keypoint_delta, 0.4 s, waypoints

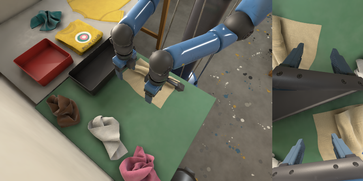R -40 611 424, 2 100 1, 70 -2 71, 70. L 83 612 308, 1 100 1, -60 1 -80, 70. Base. Camera 1503, 1 88 47, 100 -1 0

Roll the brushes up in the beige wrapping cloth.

R500511500505501505496501496 L500511500504499505496499495 B500500500
